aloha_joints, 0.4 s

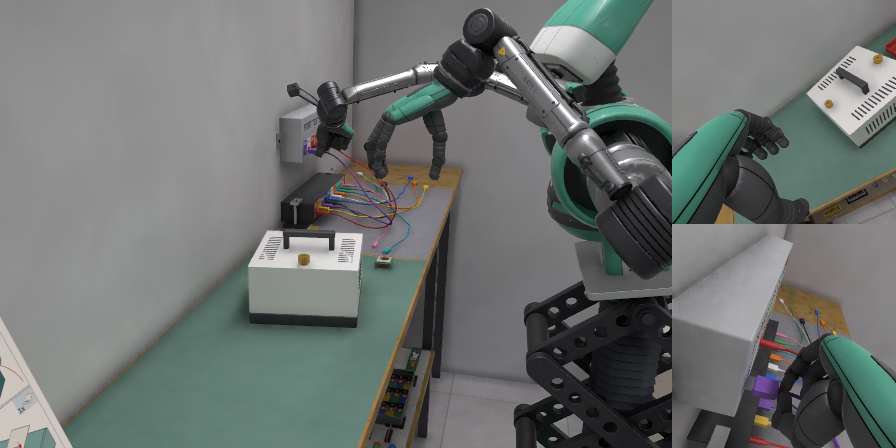R joints 125 24 -126 67 -105 97 -39, 670 -302 181, 33 -20 -92, -16 -97 16, 0, tips 17 38 106, 19 53 108, 7 45 62, -10 43 56, -22 42 50. L joints -29 85 85 131 94 -97 36, 373 332 308, 0 0 -100, -100 0 0, 61, tips 15 -9 125, 21 -85 126, 4 -85 125, -12 -86 122, -27 -87 110. Torso joints 188. Base. Camera 247 1326 538, 22 -93 -30, -97 -23 1
[-0.498, 1.480, 1.480, 2.287, 1.648, -1.690, 0.630, 0.63, 0.015, -0.009, 0.125, 0.021, -0.085, 0.126, 0.004, -0.085, 0.125, -0.012, -0.086, 0.122, -0.027, -0.087, 0.110, 2.187, 0.412, -2.192, 1.177, -1.837, 1.694, -0.685, 0.00, 0.017, 0.038, 0.106, 0.019, 0.053, 0.108, 0.007, 0.045, 0.062, -0.010, 0.043, 0.056, -0.022, 0.042, 0.050, 0.188, 0.000, 0.000, 0.000]

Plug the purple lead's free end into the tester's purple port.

[-0.500, 1.482, 1.478, 2.285, 1.646, -1.687, 0.629, 0.63, 0.015, -0.009, 0.125, 0.021, -0.084, 0.126, 0.004, -0.084, 0.125, -0.012, -0.086, 0.122, -0.027, -0.087, 0.109, 2.176, 0.398, -2.192, 1.146, -1.840, 1.686, -0.698, 0.01, 0.019, 0.046, 0.102, 0.021, 0.046, 0.104, 0.006, 0.045, 0.062, -0.010, 0.043, 0.056, -0.022, 0.042, 0.050, 0.188, 0.000, 0.000, 0.000]
